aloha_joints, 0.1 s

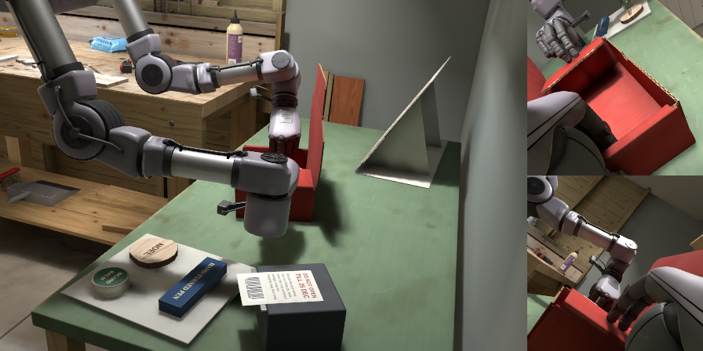R joints 21 12 65 97 -91 -93, 493 -118 76, 5 75 -66, 5 66 75, 38, tips 13 22 123, 23 75 125, 5 75 125, -11 41 62, -27 38 56. L joints 20 -9 83 27 -99 -80, 496 112 38, 1 4 -100, -3 100 4, 3, tips 14 -31 124, 21 -48 123, 5 -48 123, -12 -43 56, -28 -40 52. Torso joints 694. Base. Camera 513 -1094 515, -3 92 -39, 100 6 5
[0.356, -0.158, 1.448, 0.463, -1.726, -1.401, 0.03, 0.014, -0.031, 0.124, 0.021, -0.048, 0.123, 0.005, -0.048, 0.123, -0.012, -0.043, 0.056, -0.028, -0.040, 0.052, 0.372, 0.214, 1.136, 1.696, -1.590, -1.622, 0.40, 0.013, 0.022, 0.123, 0.023, 0.075, 0.125, 0.005, 0.075, 0.125, -0.011, 0.041, 0.062, -0.027, 0.038, 0.056, 0.694, 0.000, 0.000, 0.000]

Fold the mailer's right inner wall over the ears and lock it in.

[0.348, -0.149, 1.420, 0.484, -1.700, -1.410, 0.00, 0.020, -0.070, 0.105, 0.020, -0.035, 0.116, 0.005, -0.033, 0.114, -0.012, -0.043, 0.057, -0.027, -0.039, 0.052, 0.406, 0.196, 1.105, 1.626, -1.655, -1.628, 0.38, 0.016, 0.022, 0.124, 0.023, 0.074, 0.125, 0.005, 0.073, 0.124, -0.012, 0.041, 0.063, -0.027, 0.038, 0.057, 0.693, 0.000, 0.000, 0.000]
